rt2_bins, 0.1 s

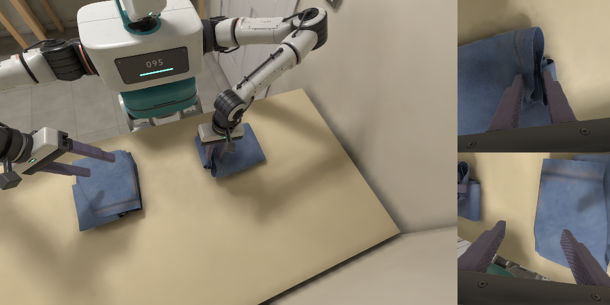R 358 -230 936, 0 50 -86, -4 -86 -50, 85. L 389 104 833, 0 -13 -99, -6 -99 13, 30. Base. Camera 704 -29 1521, -40 24 -89, 37 93 9

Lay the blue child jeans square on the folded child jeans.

0 128 128 128 128 128 128 85 128 125 128 123 129 128 196 128 128 128
